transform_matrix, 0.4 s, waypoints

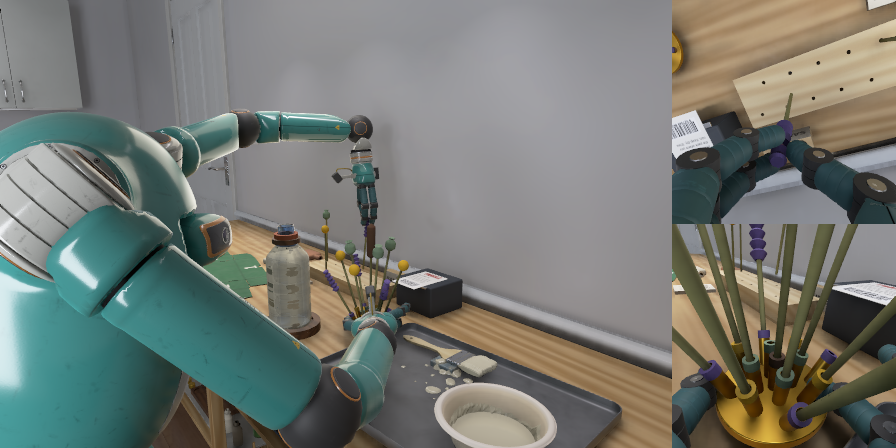R 478 217 34, 26 94 -21, 96 -23 14, 88, tips 0 -56 150, 12 76 146, -12 24 146. L 535 467 202, 5 -9 -99, 0 100 -9, 1, tips 0 10 145, 12 -8 147, -12 -9 146. Base. Camera 211 -711 447, 20 96 -21, 98 -21 -3
right matrix: -0.081 0.963 0.258 0.478 0.242 -0.232 0.942 0.217 0.967 0.138 -0.214 0.034; gripper: 0.088; thumb: 0.000 -0.056 0.150; index: 0.012 0.076 0.146; middle: -0.012 0.024 0.146
left matrix: -0.999 -0.004 0.046 0.535 -0.008 0.996 -0.094 0.467 -0.045 -0.094 -0.994 0.202; gripper: 0.001; thumb: 0.000 0.010 0.145; index: 0.012 -0.008 0.147; middle: -0.012 -0.009 0.146
base: 0.000 0.000 0.000

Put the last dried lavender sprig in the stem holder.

right matrix: -0.079 0.963 0.257 0.478 0.242 -0.232 0.942 0.216 0.967 0.136 -0.215 0.033; gripper: 0.073; thumb: 0.000 -0.052 0.151; middle: -0.012 0.019 0.144
left matrix: -0.949 -0.254 -0.188 0.569 -0.245 0.967 -0.070 0.322 0.200 -0.020 -0.980 0.194; gripper: 0.000; thumb: 0.000 0.004 0.143; index: 0.012 -0.004 0.145; middle: -0.012 -0.005 0.145
